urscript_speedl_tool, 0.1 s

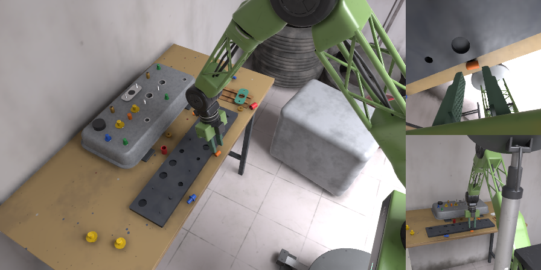R 53 896 671, 20 97 -16, 62 0 78, 30. Camera 933, 0 77 63, 100 0 0

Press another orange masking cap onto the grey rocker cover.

speedl(in_tool([0.005, -0.003, 0.072, 0.02, 0.01, 0.09]), a=5)
rq_move(181)
